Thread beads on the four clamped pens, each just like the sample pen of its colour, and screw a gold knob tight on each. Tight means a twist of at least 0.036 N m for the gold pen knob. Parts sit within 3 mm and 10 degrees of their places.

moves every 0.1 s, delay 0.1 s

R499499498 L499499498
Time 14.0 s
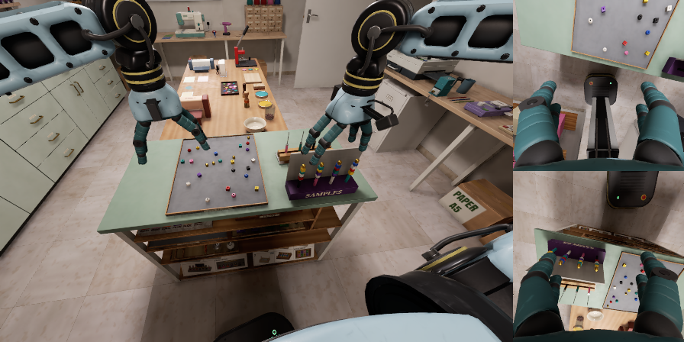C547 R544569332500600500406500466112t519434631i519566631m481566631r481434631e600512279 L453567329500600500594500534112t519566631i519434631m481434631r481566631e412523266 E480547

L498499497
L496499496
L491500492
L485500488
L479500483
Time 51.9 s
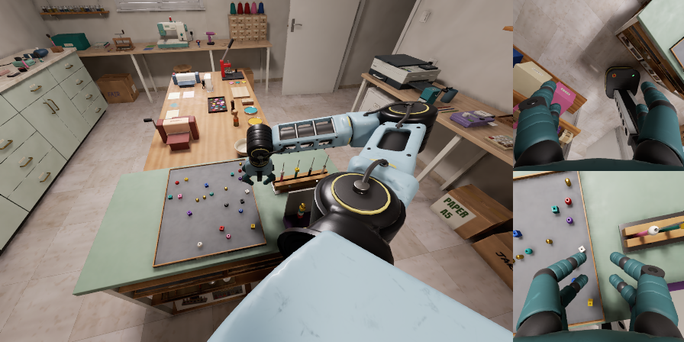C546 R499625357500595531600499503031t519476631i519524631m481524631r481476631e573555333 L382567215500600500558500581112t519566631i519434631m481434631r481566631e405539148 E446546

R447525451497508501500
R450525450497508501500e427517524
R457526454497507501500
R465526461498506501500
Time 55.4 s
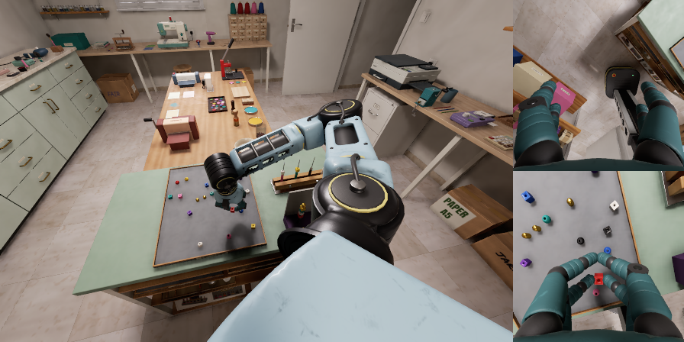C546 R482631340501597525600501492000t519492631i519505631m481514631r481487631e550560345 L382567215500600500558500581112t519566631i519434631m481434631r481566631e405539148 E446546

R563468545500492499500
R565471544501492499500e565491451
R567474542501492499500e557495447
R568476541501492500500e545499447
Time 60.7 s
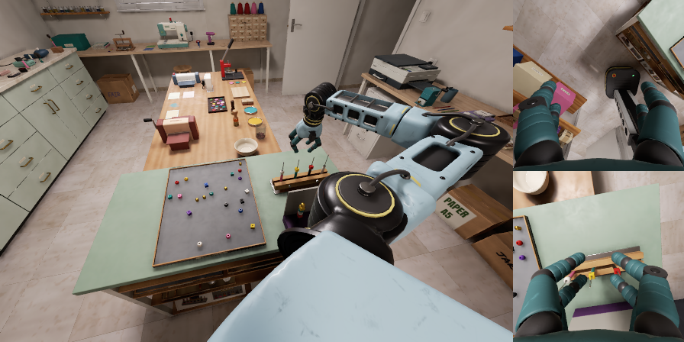C546 R541613390500597525600500500035t519474631i519525631m481525631r481475631e588554317 L382567215500600500558500581112t519566631i519434631m481434631r481566631e404539148 E446546

R430530498501534500500
R431530494501533500500
R431530493501533501500
R431530492501533501500
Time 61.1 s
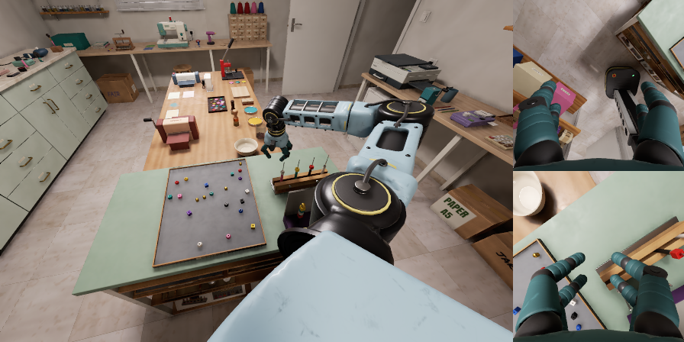C546 R517624391511597523592499460035t519474631i519525631m481525631r481475631e572555334 L382567215500600500558500581112t519566631i519434631m481434631r481566631e404539148 E446546

R433530491501532501500e431512531
R441530491501529500500
R452529492501524500500
R468526494501516501500
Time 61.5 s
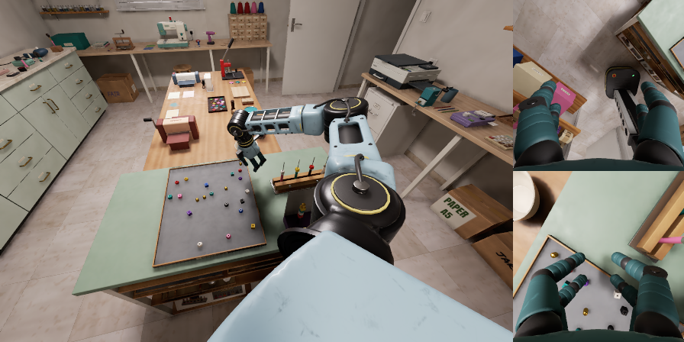C546 R494636388519597517570499428035t519474631i519525631m481525631r481475631e549559345 L382567215500600500558500581112t519566631i519434631m481434631r481566631e405539148 E446546

R482522496501509501500
R494513498
R499506499
hold
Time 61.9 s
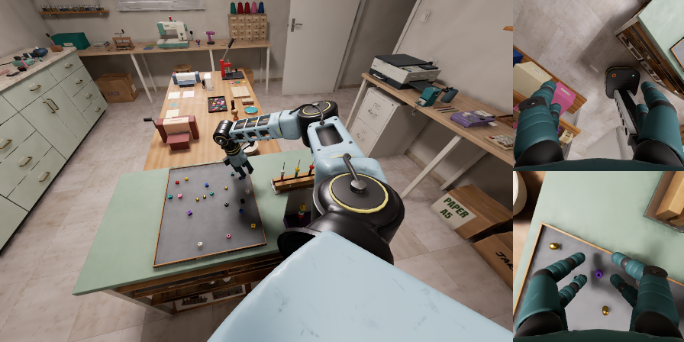C546 R485644387522596515558499419035t519474631i519525631m481525631r481475631e538563347 L382567215500600500558500581112t519566631i519434631m481434631r481566631e405539148 E446546

hold
hold
R501506499t500504500i500496500m500496500r500505500
R502512499
R502513499t500504500i500496500m500496500r500505500
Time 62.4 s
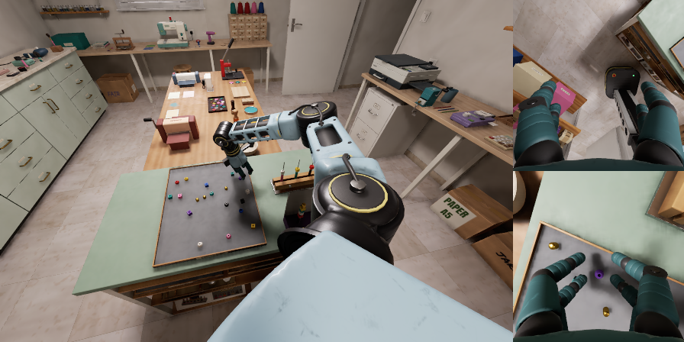C546 R485645387521597515558500419034t519475631i519525631m481525631r481476631e538563347 L382567215500600500558500581112t519566631i519434631m481434631r481566631e405539148 E446546

R501510499t500504500i500496500m500496500r500505500
Rt500504500i500496500m500496500r500505500
Rt500504500i500496500m500496500r500505500
R501500499t500504500i500496500m500496500r500505500
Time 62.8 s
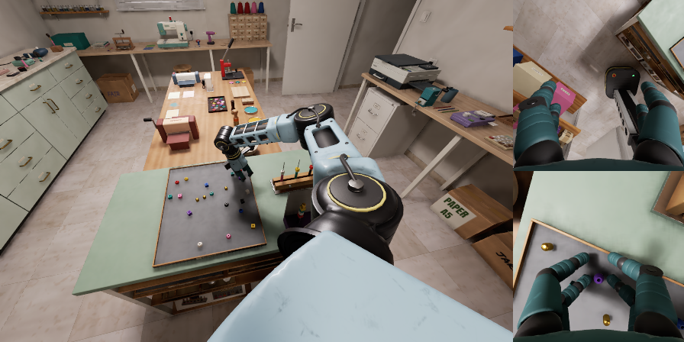C546 R485649387521597515558500419023t519481631i519520631m481520631r481482631e537564347 L382567215500600500558500581112t519566631i519434631m481434631r481566631e405539148 E446546

Rt500504500i500496500m500496500r500505500
Rt500504500i500496500m500496500r500505500
Rt500504500i500496500m500496500r500505500
Rt500504500i500496500m500501500r500499500
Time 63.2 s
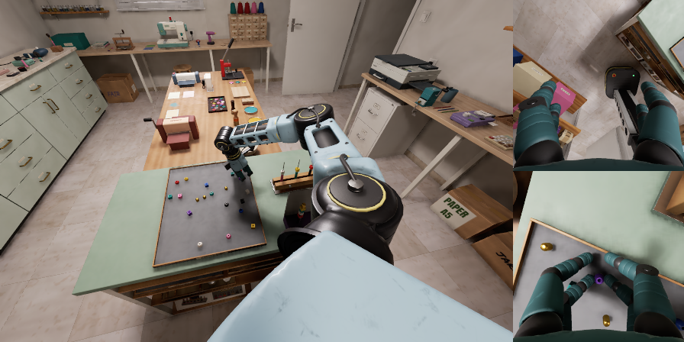C546 R485649387521597515558500419013t519486631i519515631m481516631r481487631e537564347 L382567215500600500558500581112t519566631i519434631m481434631r481566631e405539148 E446546

Rt500504501i500496501m500501500r500499500
Rt500504500i500496500
Rt500505500i500496500
Rt500505500i500495500
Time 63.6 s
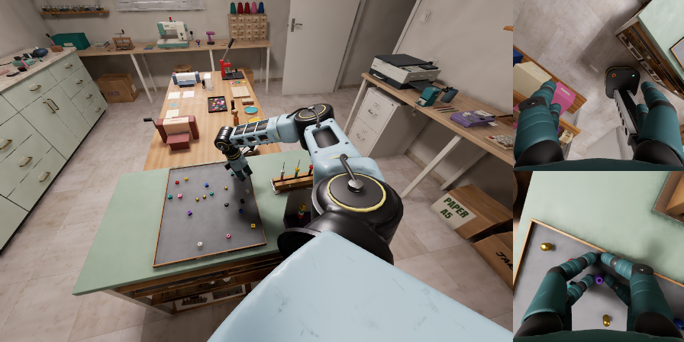C546 R485649387521597515558500419004t519491631i519511631m481517631r481486632e537564347 L382567215500600500558500581112t519566631i519434631m481434631r481566631e405539148 E446546

Ri500495500
Rt500501499i500499499m500497499r500503499
Rt500503498i500496498m500494498r500507498
R501499499
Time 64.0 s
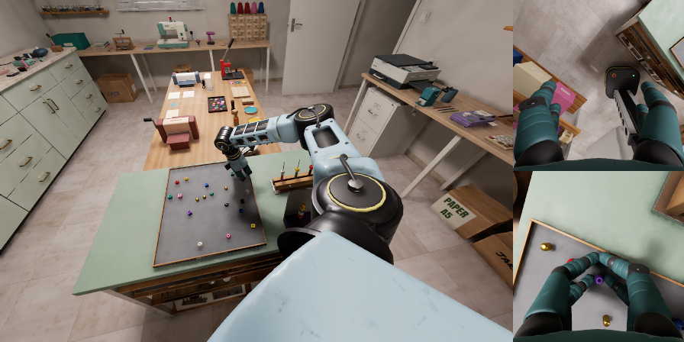C546 R485649387521597515558500419000t519494632i519508632m481516631r481486631e537564347 L382567215500600500558500581112t519566631i519434631m481434631r481566631e405539148 E446546

R501497499t500503499i500495498m500494499r500506498
R501490499t500503499
R502480500500499500500m500494498
R511469502500496500500
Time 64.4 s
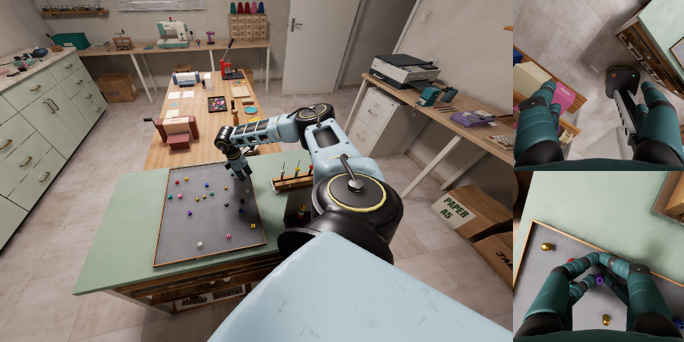C546 R485648386521597515558500419000t519495631i519507631m481515631r481488631e537564347 L382567215500600500558500581112t519566631i519434631m481434631r481566631e405539148 E446546

R524460504500491500500
R542456507500484500500m500495498
R558456508499478500500
R569459508499474500500
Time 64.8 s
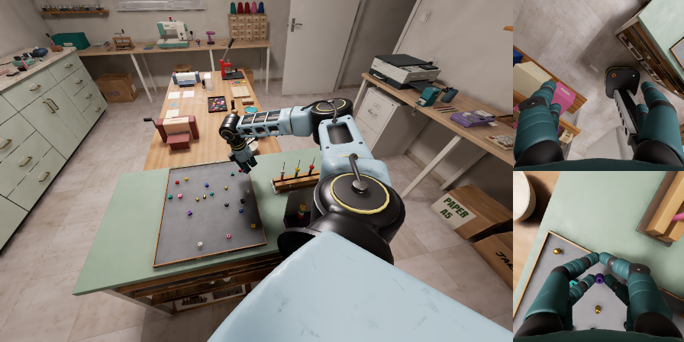C546 R492636388519597518566500425000t519495631i519507631m481515631r481488631e548560346 L382567215500600500558500581112t519566631i519434631m481434631r481566631e405539148 E446546

R573461507499472500500
R576465504500471499500
R577468502500470499500e558494454
R579472499500469499500e553497450
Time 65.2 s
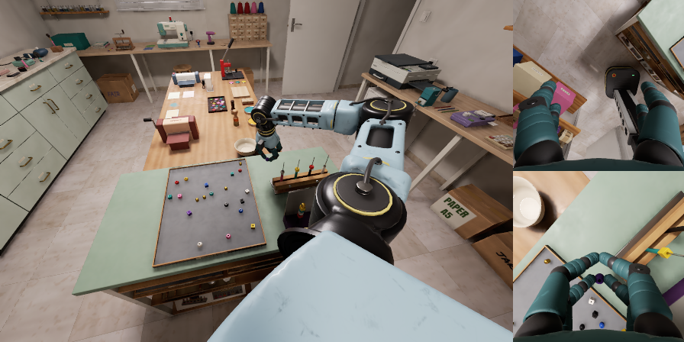C546 R516622391512597522587501450000t519495631i519508631m481515631r481488631e571555335 L382567215500600500558500581112t519566631i519434631m481434631r481566631e404539148 E446546

R579476497500469500500e546500446
R580479495500469500500i500496498e539501446
R579483493500469500500t500502499e531502449
R574486492500471499500e523502455
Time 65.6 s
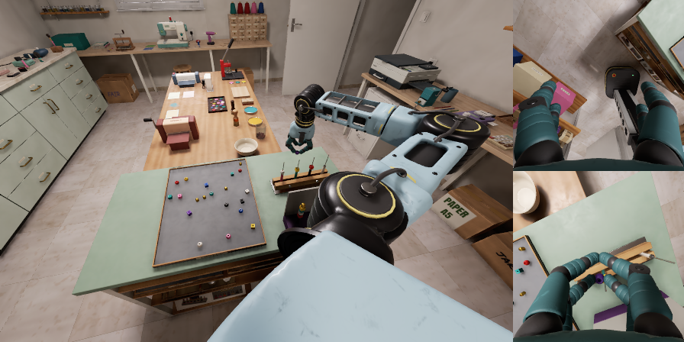C546 R543613391503597526599501486000t519495631i519507631m481515631r481488631e588555316 L382567215500600500558500581112t519566631i519434631m481434631r481566631e404539148 E446546

R565491492500474499500e516503463
R549499493500481499500
R533505495500488499500 L500500499
R517506497500494499500
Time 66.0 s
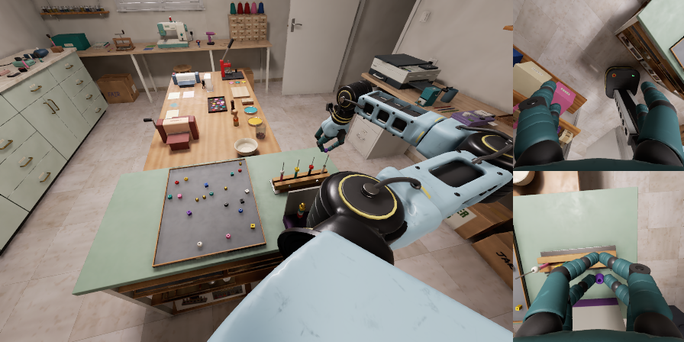C546 R566610388495597525598501517000t519495631i519507631m481515631r481488631e594556302 L381567216500600500558500581112t519566631i519434631m481434631r481566631e404539148 E446546

hold
R502501499500499500500
hold
hold
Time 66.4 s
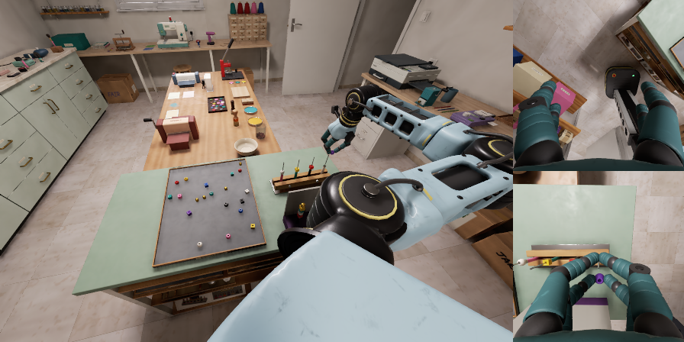C546 R570611388494597525597500523000t519495631i519507631m481515631r481488631e595556301 L381567215500600500558500581112t519566631i519434631m481434631r481566631e404539148 E446546

R500499499
Ri500497498
Rt500502499
hold
R499499499
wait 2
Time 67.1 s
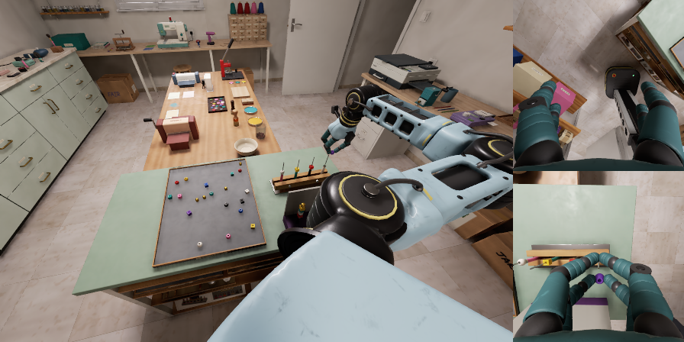C546 R570611388494597525597500523000t519495631i519508630m481515631r481488631e595556301 L381567215500600500558500581112t519566631i519434631m481434631r481566631e404539148 E446546

hold
R499501504
R498503508
R498504507
